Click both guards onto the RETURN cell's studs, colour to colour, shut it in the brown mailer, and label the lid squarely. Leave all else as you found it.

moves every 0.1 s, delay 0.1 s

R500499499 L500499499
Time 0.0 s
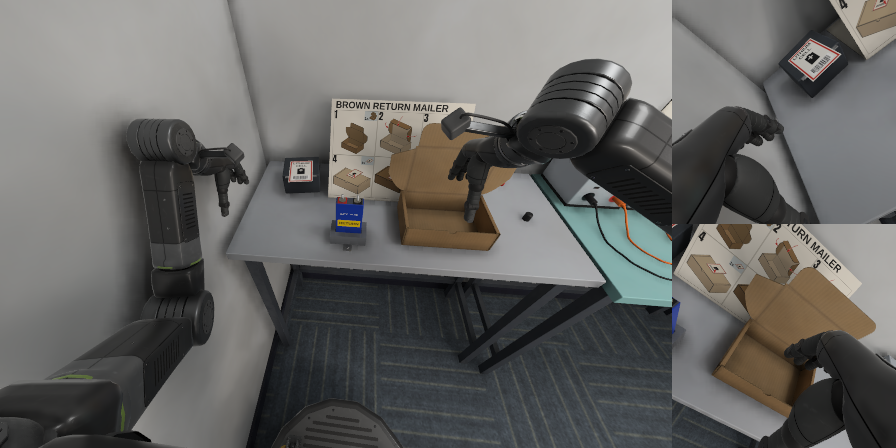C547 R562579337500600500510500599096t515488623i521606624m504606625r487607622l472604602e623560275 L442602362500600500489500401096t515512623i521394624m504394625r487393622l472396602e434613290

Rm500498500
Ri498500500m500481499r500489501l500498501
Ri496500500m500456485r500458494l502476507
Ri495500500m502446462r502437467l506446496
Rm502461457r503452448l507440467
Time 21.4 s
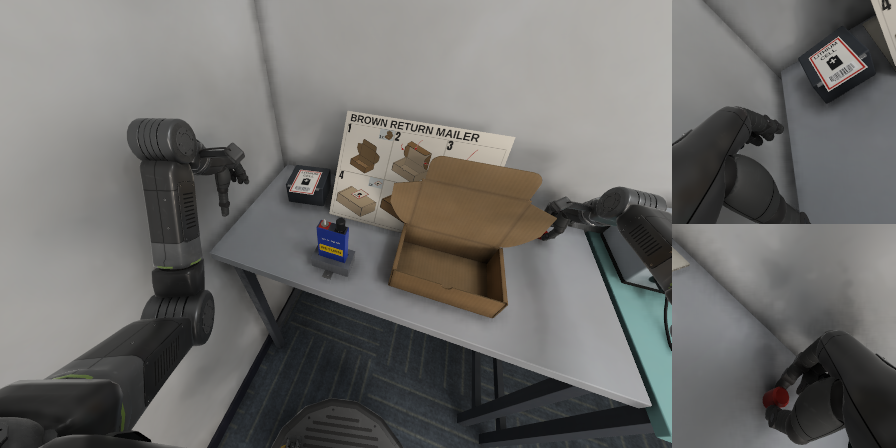C548 R650638365500600500518500598007t515529624i516559625m507544572r490540563l479539557e624580268 L442602362500600500489500401096t515512623i521394624m504394625r487393622l472396602e434613290

R494461487t501512497i502489497m500500497r500500497e518484480
R489454475500497500500m500500497r500500497l500500498e525480466
R484459465500496500500m500500497r500500497l500500498
R481463460500496500500
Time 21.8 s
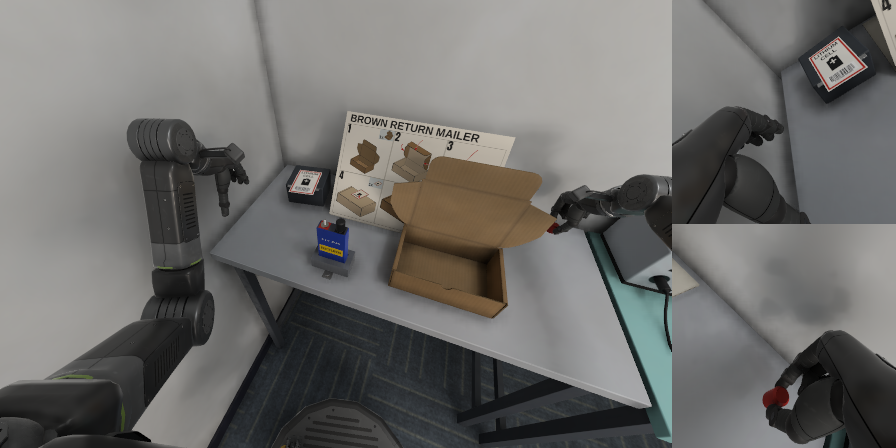C547 R647622357500600500514500599007t515530624i516559626m507544568r491540560l479540554e633573255 L442602362500600500489500401096t515512623i521394624m504394625r487393622l472396602e434613290

R480463459500496500500i501488496m500500497r500501497l500501498
R480463460500495501500
R481463460499495501500m500500497l500501498
R481463461499495501500r499501499
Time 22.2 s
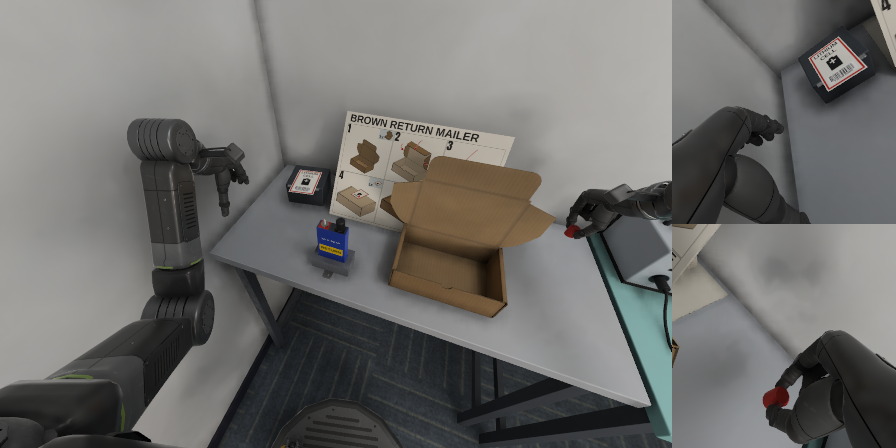C547 R639608340500600501508499600007t515530624i516559626m507544565r491541557l479541552e640566238 L442602362500600500489500401096t515512623i521394624m504394625r487393622l472396602e434613291

R480463461499495501500
R479465463500495501500m500501498r499501499l500501499
R476467467500496500500
R470473474500496500500
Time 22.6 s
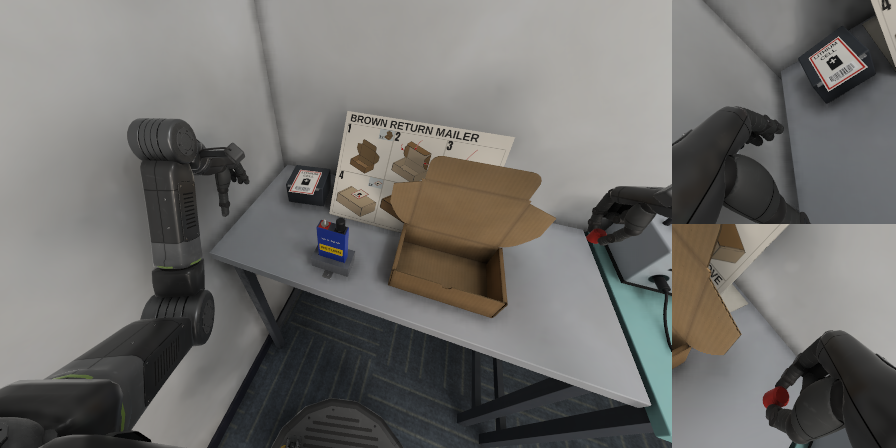C547 R631594325500600501502499600007t515530624i516559626m507545563r490542556l478542551e642558225 L442602362500600500489500401096t515512623i521394624m504394625r487393622l472396602e434613291

R464479483499496501500r500502499
R457488494499495501500
R450493503500495501500
R446498508500496500500
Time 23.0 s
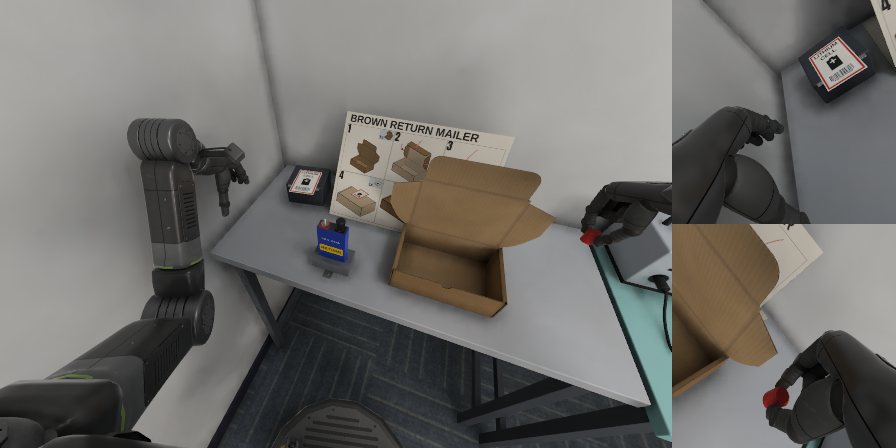C547 R614588322500600500495500600007t515530624i516559626m507545562r490543555l478542551e642558226 L442602362500600500490500401096t515512623i521394624m504394625r487393622l472396602e434613291

R446500510500496500500e496512535
R444500511500496500500e495512538
R444500511500496500500
R444501511500496500500
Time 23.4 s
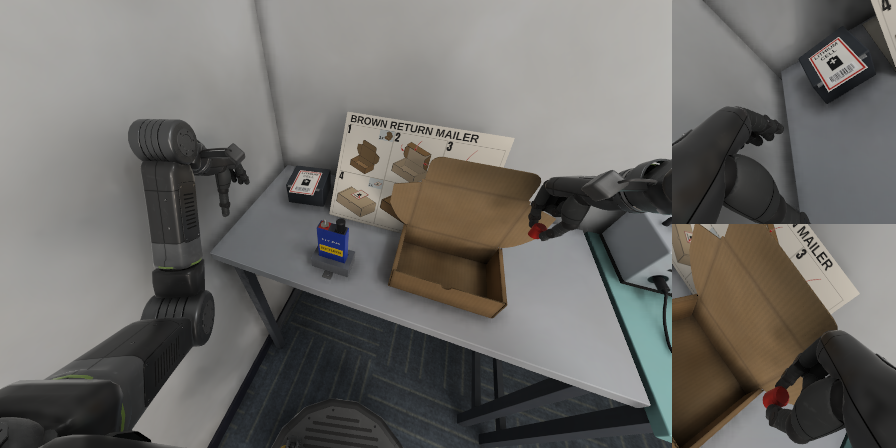C547 R591589326500600500490500599007t515530624i516559626m507545562r490543555l478542551e640563241 L442602362500600500489500401096t515512623i521394624m504394625r487393622l472396602e434613291

R445500510500495501500
R444501510500495501500
R445501510500496500500
R445501510500496500500
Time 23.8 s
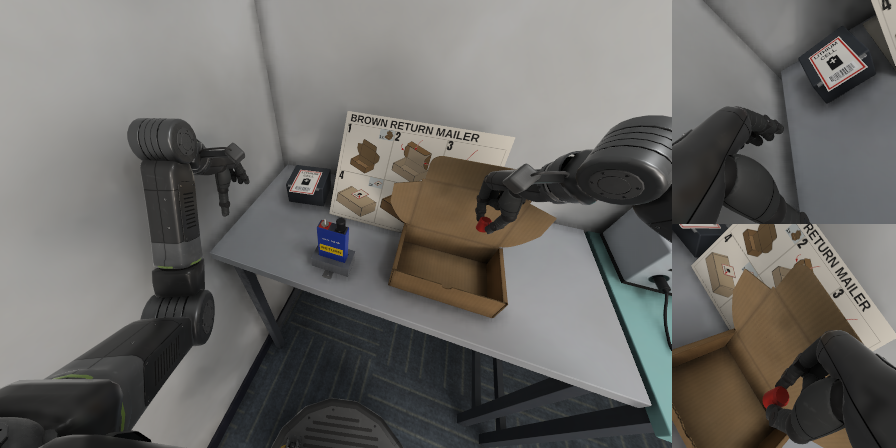C547 R569589330499600500484500599007t515530624i516559626m507545562r490543555l478542551e632568260 L442602362500600500490500401096t515512623i521394624m504394625r487393622l472396602e434613291

R444500510500496500500
R445500509500496500500e468502543
R444500509501496500500
R445501509501496500500
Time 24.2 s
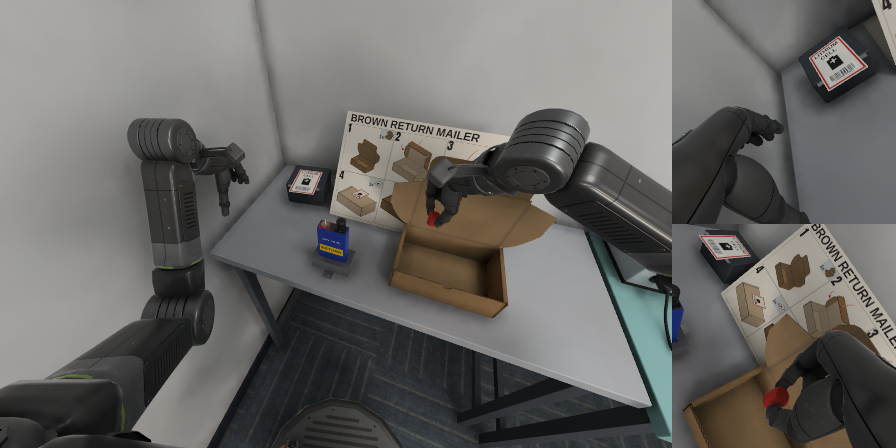C548 R546590334500600500478500598007t515530624i516559626m507545562r490543555l478542551e619570279 L442602362500600500490500401096t515512623i521394624m504394625r487393622l472396602e435613290

R445501510500496500500
R446500510500496500500
R445500509500496500500
R445501509501496500500
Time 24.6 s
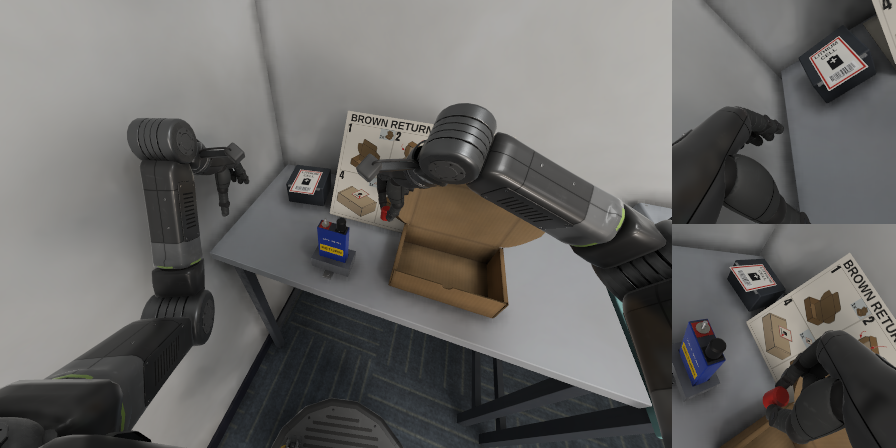C548 R523591338500600499472501596007t515530624i516559626m507545562r490543555l478542551e601570292 L442602362500600500490500401096t515512623i521394624m504394625r487393622l472396602e435613290

R446501509501496501500e456495522
R447501509501496501500
R450500509501496500500
R468500505
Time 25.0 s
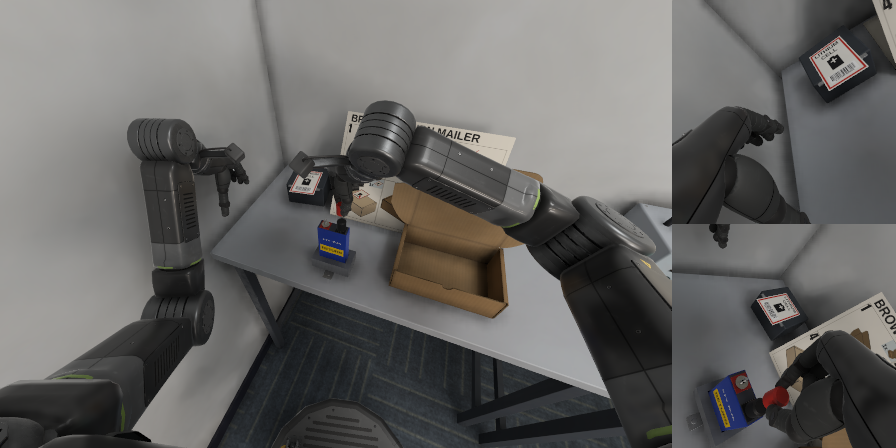C547 R501592342500600500467500594007t515530624i516559626m507545562r490543555l478542551e582569301 L442602362500600500490500401096t515512623i521394624m504394625r487393622l472396602e435613290

R489499501
R501499499500500501500
hold
hold
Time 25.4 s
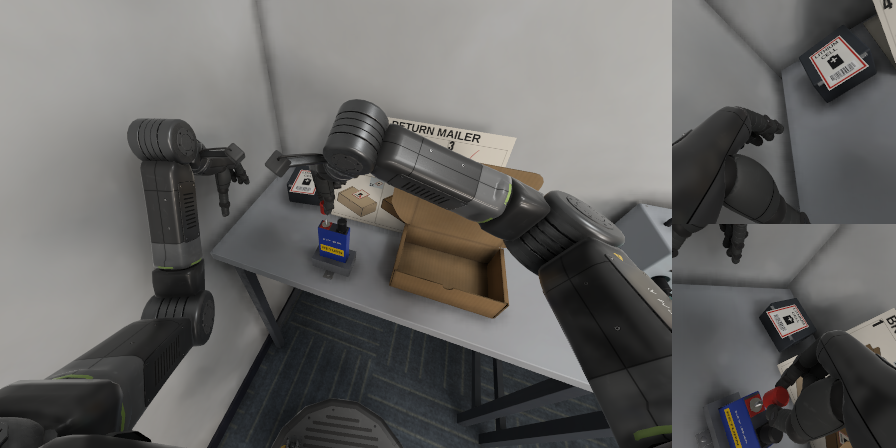C547 R498592343500600500466500594007t515530624i516559626m507545562r490543555l478542551e579568301 L442602362500600500489500401096t515512623i521394624m504394625r487393622l472396602e435613290

hold
hold
R502499499
hold
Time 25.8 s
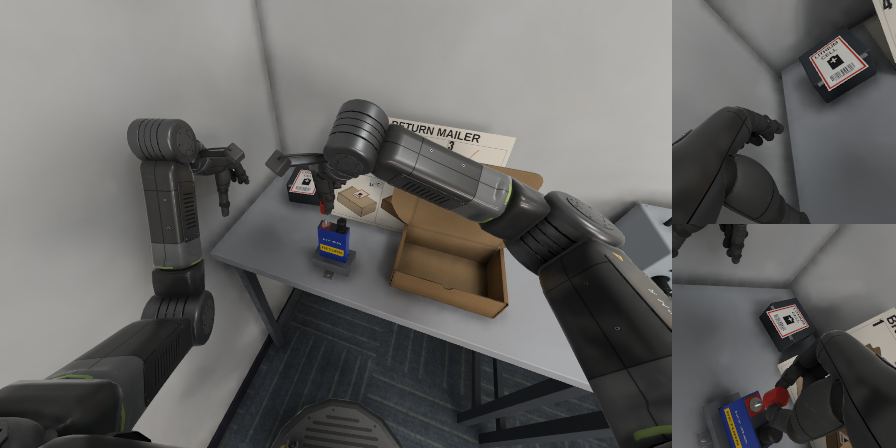C548 R498592343500600500466500594007t515530624i516559626m507545562r490543555l478542551e580568301 L442602362500600500489500401096t515512623i521394624m504394625r487393622l472396602e435613290

hold
hold
hold
R500508500
R499517502
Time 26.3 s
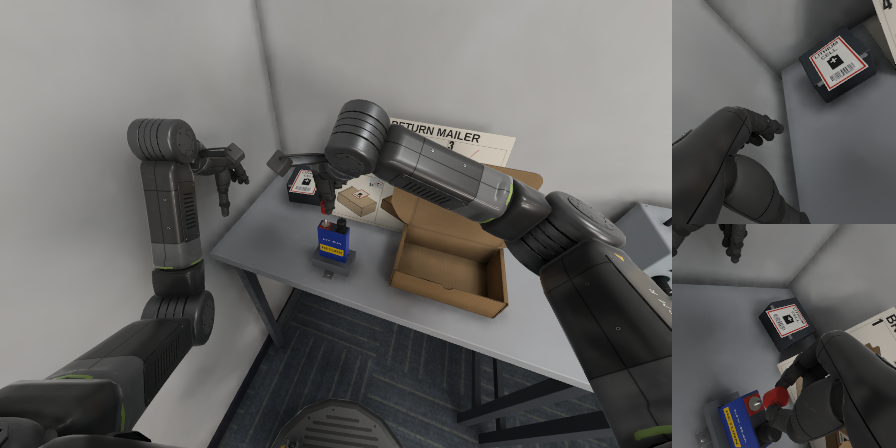C547 R498592343500600500466500594007t515530624i516559626m507545562r490543555l478542551e580569301 L442602362500600500489500401096t515512623i521394624m504394625r487393622l472396602e435613290

R500519502
R501515500
R501512499
R501511498t501509498i501491497
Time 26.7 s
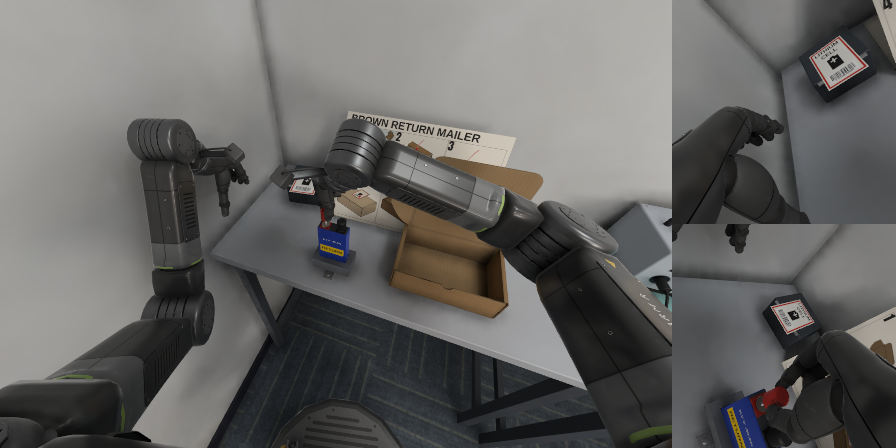C548 R498599344500600500466500594007t515530624i516559626m507545562r490543555l478542551e580573300 L442602362500600500489500401096t515512623i521394624m504394625r487393622l472396602e435613290

R501507499t500503499i500497499
R501501499t500499500i500501500
Rt500499500i500501500
Rt500499500i500502500
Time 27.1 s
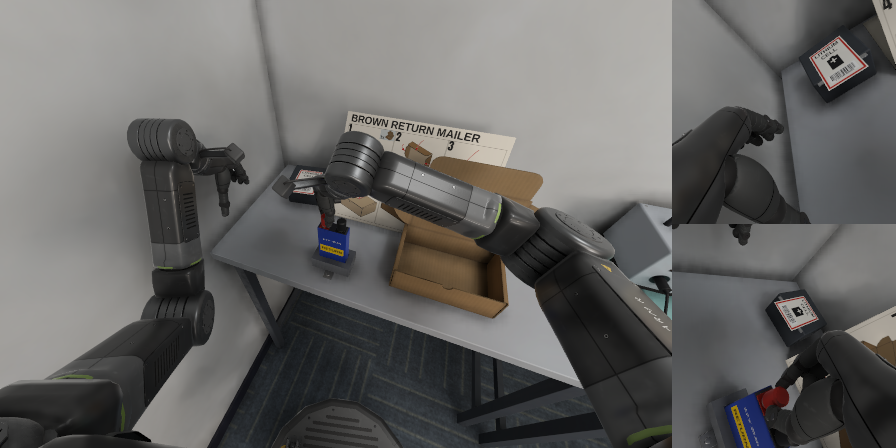C547 R498602344500600500466500594010t515528624i515560626m507545562r490543555l478542551e580574300 L442602362500600500489500401096t515512623i521394624m504394625r487393622l472396602e435613290

Rt500498500i499502500
Rt500494500i499507500m500500502r500499501l500499501
Rt500494500i499508500m500497504r500499502
Rt500497500i500506499m500500505r500498506l501498505
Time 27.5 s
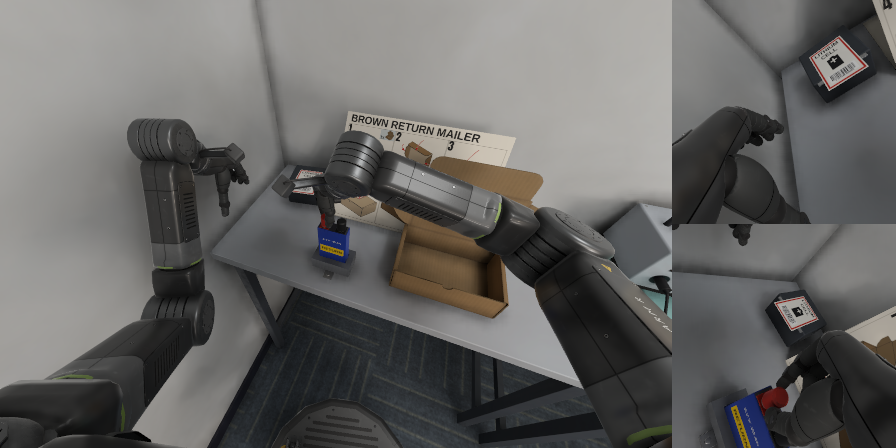C548 R498602344500600500466500594016t515524624i515566626m507545563r490543556l478541551e580574300 L442602362500600500489500401096t515512623i521394624m504394625r487393622l472396602e435613290

Rt500501500m500498505r500499504l501499504
Rm499500507r500499506l501499506
R501496499m499500506r500499505
R501492499m500500502r500499503l501499503
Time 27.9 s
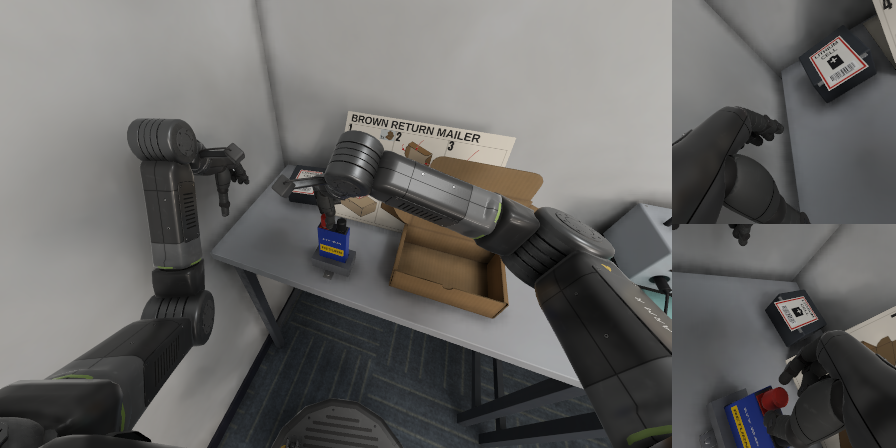C548 R498602344500600500466500594018t515524624i515570625m506542571r490541563l479539557e580574300 L442602362500600500489500401096t515512623i521394624m504394625r487393622l472396602e435613290

R501484499m500501502r500500502l500500501
R501479498l500500501
R503485492r500500501
R505494486
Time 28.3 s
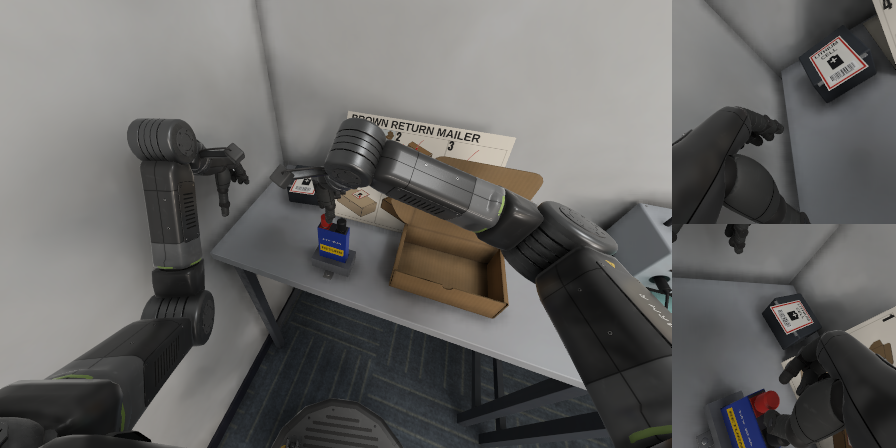C548 R498596344500600500466500594018t515524624i515570625m506543574r490541566l479539559e580571301 L442602362500600500489500401096t515512623i521394624m504394625r487393622l472396602e435613290

R506499483e509499498
R506500484
R505504490
R502508495
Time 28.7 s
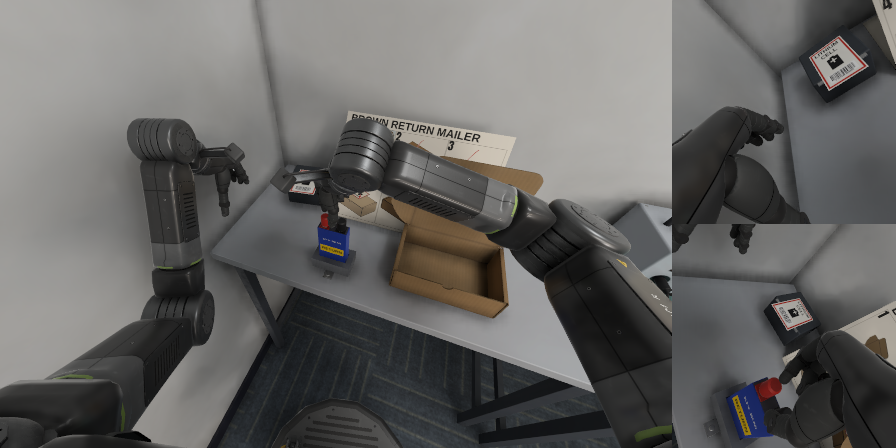C548 R500596338500600500466500594018t515524624i515570625m506543574r490540566l479539560e583571300 L442602362500600500489500401096t515512623i521394624m504394625r487393622l472396602e435613290

R501511498
R501511499
R501514499
R501517498i500502501
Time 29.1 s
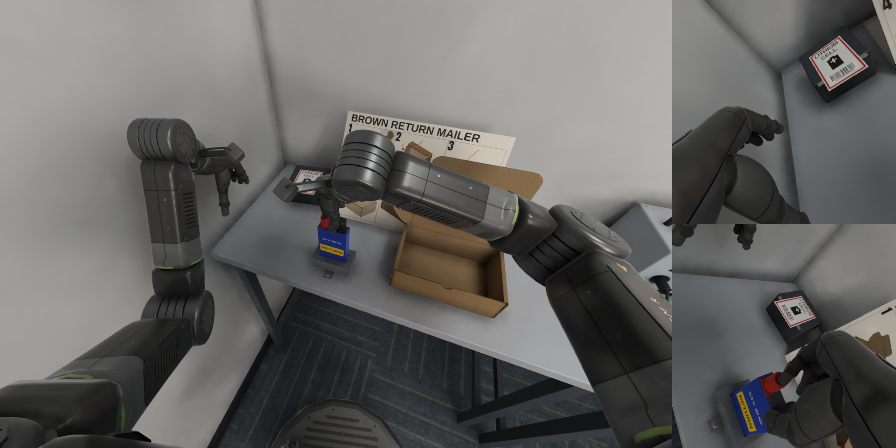C547 R500598338499600501466498594017t515524624i515567624m506543574r490540566l479539560e584573300 L442602362500600500489500401096t515512623i521394624m504394625r487393622l472396602e435613291

R501517498i500504502
hold
Ri499506503
Ri499507503
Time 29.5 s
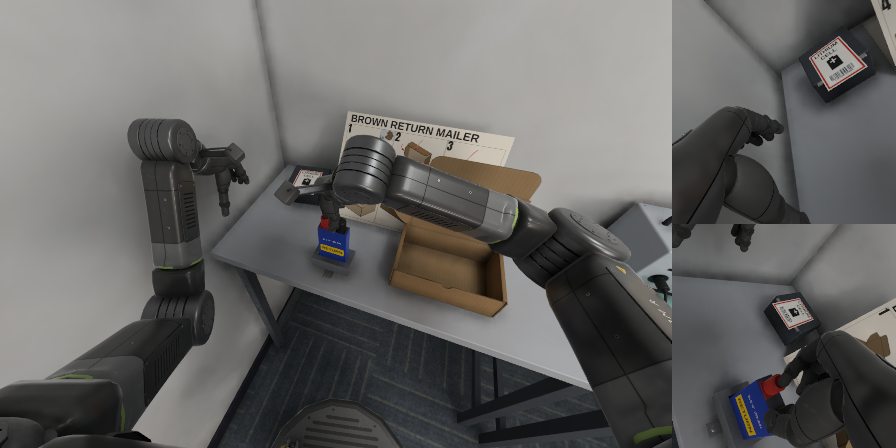C547 R499598339498600503466496594016t515524624i515565624m506543574r490540566l479539560e584574300 L442602362500600500489500401096t515512623i521394624m504394625r487393622l472396602e435613291

R502514498t500498500i499510503 L501500500501501501500
R502501497i499511503 L502504494504505503500
R506486497t500499500i500511503 L504508486508510506500
R522479493500498499500 L505510482510513508500
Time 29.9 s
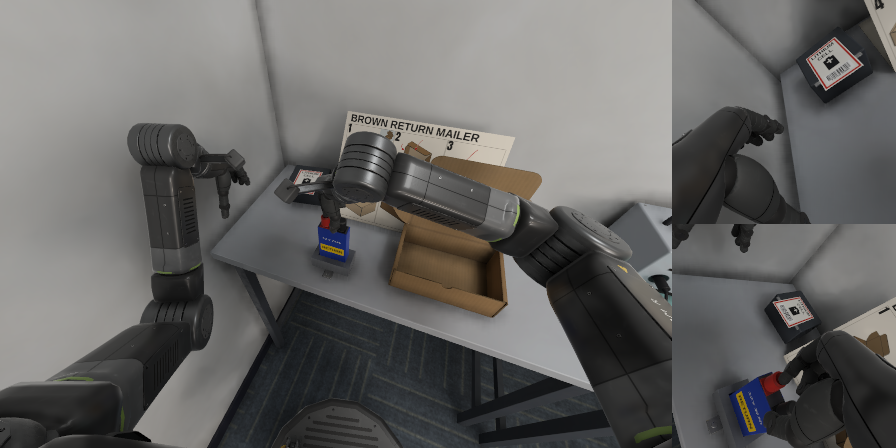C548 R501596337499600501466499594022t515522624i515575627m506544574r490540566l479539560e584572299 L443604359496600506482505402096t515512623i521394624m504394625r487393622l472396602e434617286

R541477487504497501500i500499499 L506509480511514509500
R553480483505497503500i500495498e554497476 L508509478510514509500
R556482483506497503500i500495498e556497470 L508509478510514508500
R555483484506496503500 L506510480510514508500
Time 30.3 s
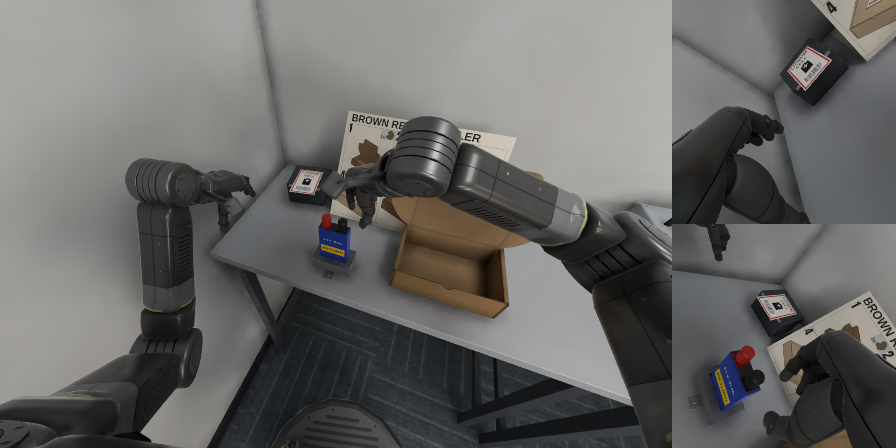C547 R520588332496600508462491592021t515522624i515572625m506544574r490540566l479539560e603571291 L445608352486596523462516409096t515512623i521394624m504394625r487393622l472396602e429625274

R553485484505496502500i500499500 L505512481510514508500
R553484484505497502500 L504511481511513508500
R553484484505497502500 L504511481511513508500
R554483484506496503500 L505511480510514508500
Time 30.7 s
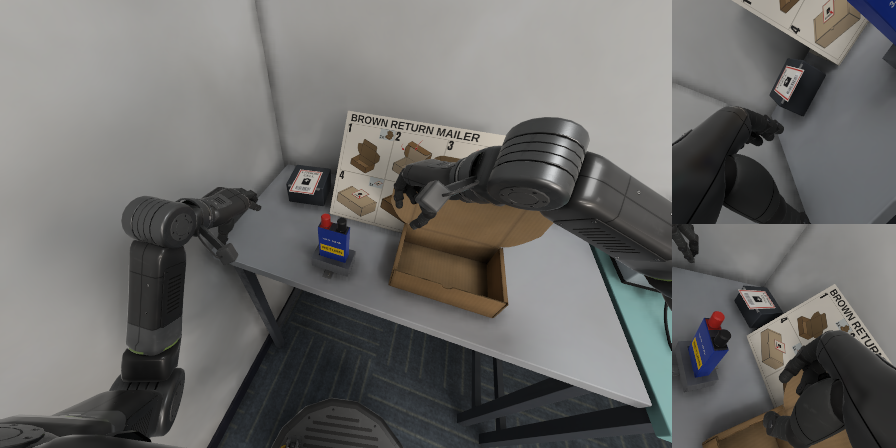C547 R542582327492598516458482589020t515522624i515572625m506544574r490540566l479539560e624570272 L447612345481590540443523421096t515512623i521394624m504394625r487393622l472396602e424630258

R554484484506496503500 L505511480510514508500
R554484484506497502500 L504511481511513508500
R549485486505497502500 L503512481511513508500
R531490491 L503512481510513508500
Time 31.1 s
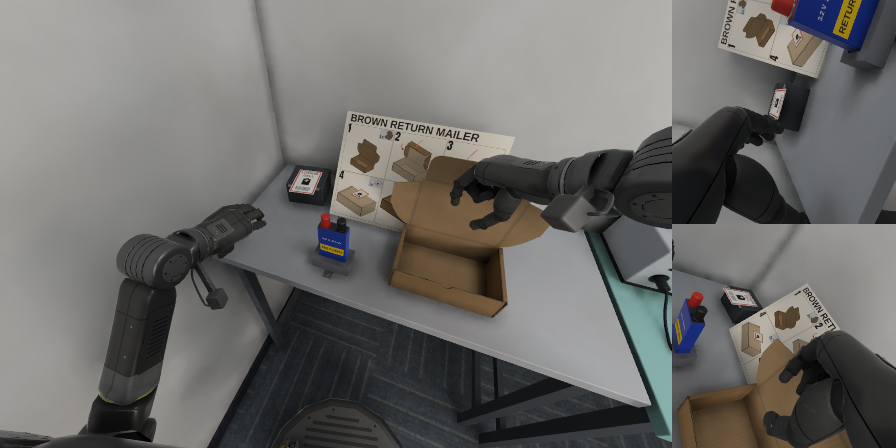C547 R563575321487596524454473585020t515522624i515572625m506544574r490540566l479539560e638565245 L449617338480580557426526438096t515512623i521394624m504394625r487393622l472396602e418631241

L503511483509513508500
R500499502500500500500 L502508491506508505500
R498500503 L500504498
hold
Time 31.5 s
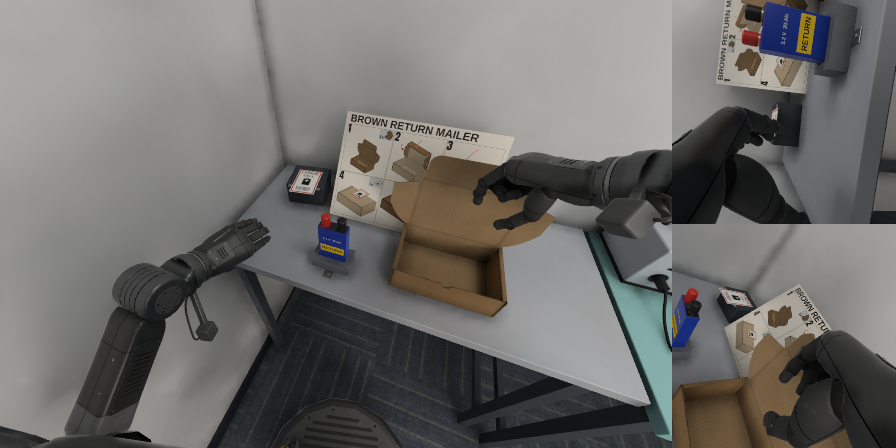C547 R567574320487596525454472584020t515522624i515572625m506544574r490540566l479539560e640564241 L450620334482572567417525450096t515512623i521394624m504394625r487393622l472396602e413629231

hold
hold
hold
R499500501
R499501502
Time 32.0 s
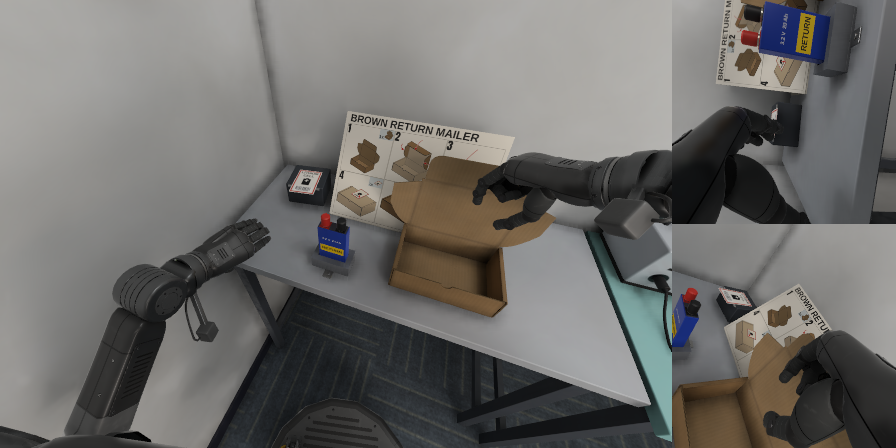C547 R566574320487596525454472584020t515522624i515572625m506544574r490540566l479539560e640564241 L450620334482573566417525450096t515512623i521394624m504394625r487393622l472396602e413629231

hold
hold
hold
B497497497
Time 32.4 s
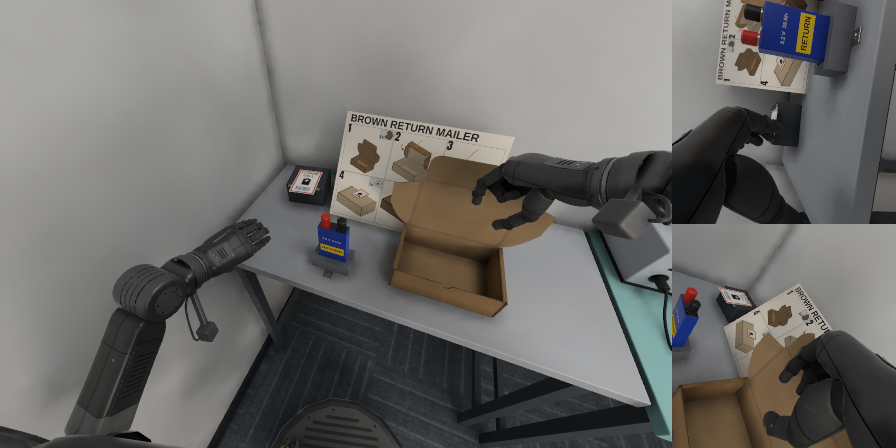C547 R566575320487596525454472584020t515522624i515572625m506544574r490540566l479539560e640564242 L450620334482573566417525450096t515512623i521394624m504394625r487393622l472396602e413629231

B489490487
B477481473
B466472461
B458466454
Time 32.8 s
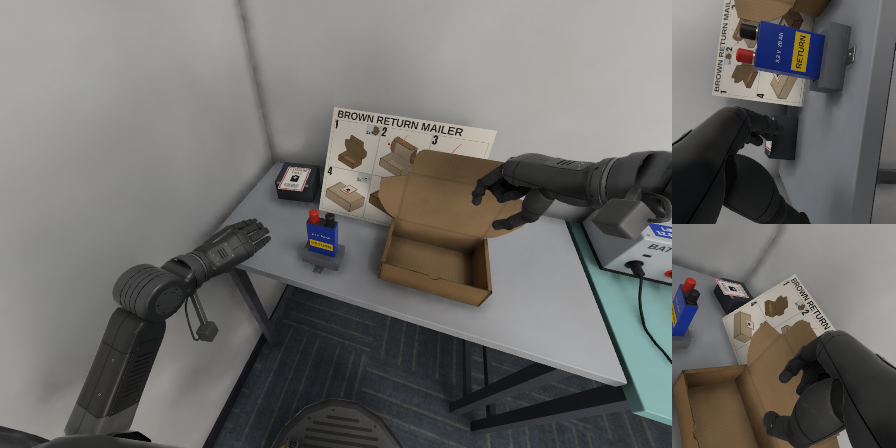C548 R567575320487596524454473585020t515522624i515572625m506544574r490540566l479539560e641564239 L451620333482573566417525450096t515512623i521394624m504394625r487393622l472396602e415629228

B455463451
B457464452
B463469458
B473478468
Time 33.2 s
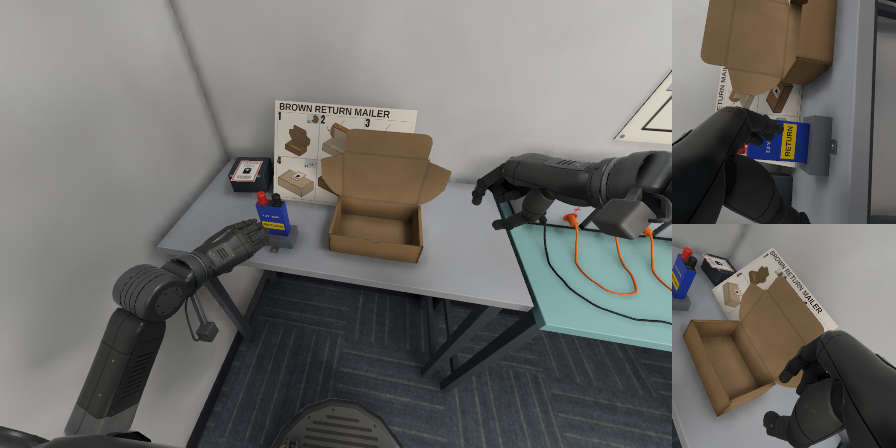C547 R566575321486596525454472584020t515522624i515572625m506544574r490540566l479539560e638564243 L449619334481572567417525450096t515512623i521394624m504394625r487393622l472396602e412629232

B485488482
hold
hold
hold
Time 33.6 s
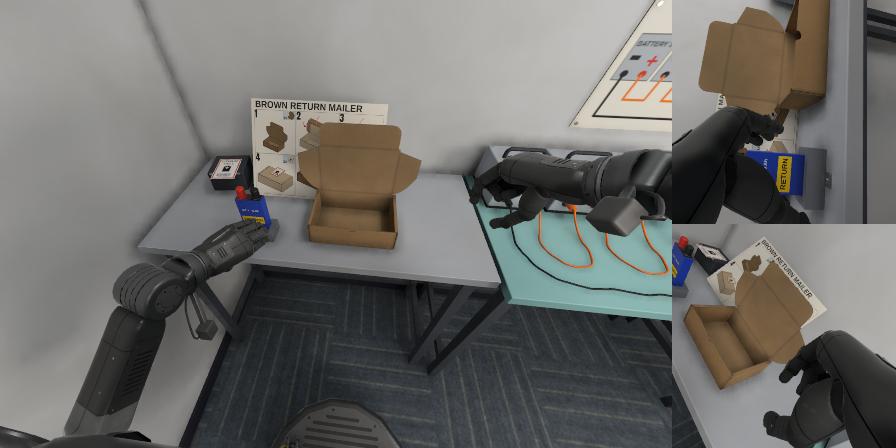C547 R566575321487596524454472584020t515522624i515572625m506544574r490540566l479539560e639565244 L449620335482573566417525450096t515512623i521394624m504394625r487393622l472396602e413629232

hold
hold
hold
hold
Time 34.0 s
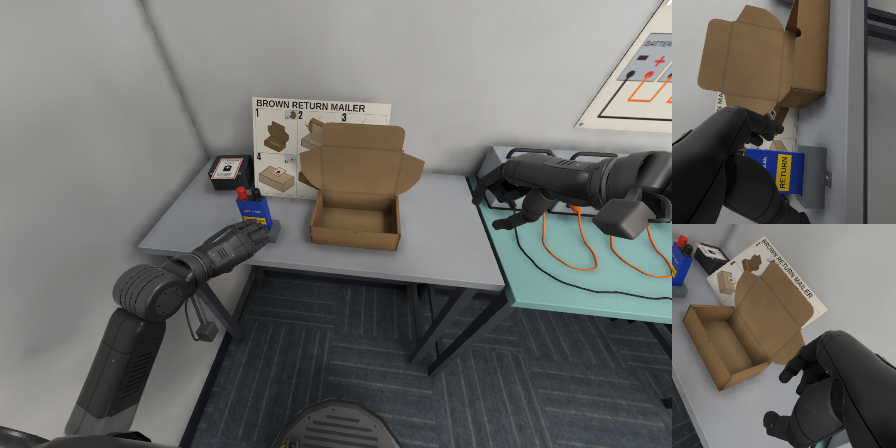C547 R566575321487596525454472584020t515522624i515572625m506544574r490540566l479539560e640564242 L450620334482573566417525450096t515512623i521394624m504394625r487393622l472396602e413629231

hold
hold
hold
L501498503501501501500e496498502
